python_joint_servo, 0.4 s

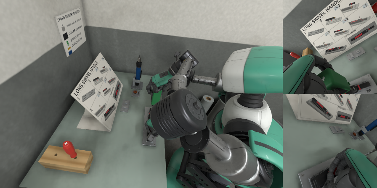R joints 105 -6 -98 100 59 -110 133, 422 121 25, 3 0 -100, 86 -50 2, 0, tips 18 41 104, 19 54 105, 6 43 72, -9 41 64, -21 39 59. L joints 144 21 -97 111 92 -101 116, 468 11 227, -1 -1 -100, -85 -52 2, 36, tips 15 -20 125, 25 -71 126, 7 -71 125, -10 -43 56, -22 -42 51. Torso joints 116. Base. Camera 327 508 661, 30 -68 -67, -87 -48 9
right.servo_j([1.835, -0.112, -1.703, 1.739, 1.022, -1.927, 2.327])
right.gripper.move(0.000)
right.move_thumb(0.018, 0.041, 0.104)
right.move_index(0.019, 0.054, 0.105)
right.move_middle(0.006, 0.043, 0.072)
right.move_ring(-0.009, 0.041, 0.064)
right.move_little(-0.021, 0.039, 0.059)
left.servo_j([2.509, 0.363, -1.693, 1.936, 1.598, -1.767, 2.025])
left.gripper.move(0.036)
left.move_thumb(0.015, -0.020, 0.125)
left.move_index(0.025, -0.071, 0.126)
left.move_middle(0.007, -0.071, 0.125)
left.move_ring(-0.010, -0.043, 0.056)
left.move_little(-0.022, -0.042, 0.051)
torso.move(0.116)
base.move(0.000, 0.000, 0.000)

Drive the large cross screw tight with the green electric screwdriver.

right.servo_j([1.838, -0.114, -1.695, 1.740, 1.029, -1.936, 2.324])
right.move_thumb(0.018, 0.039, 0.106)
right.move_index(0.018, 0.056, 0.107)
left.servo_j([2.512, 0.365, -1.689, 1.929, 1.600, -1.771, 2.016])
left.gripper.move(0.021)
left.move_thumb(0.020, -0.054, 0.113)
left.move_index(0.023, -0.055, 0.121)
left.move_middle(0.006, -0.055, 0.120)
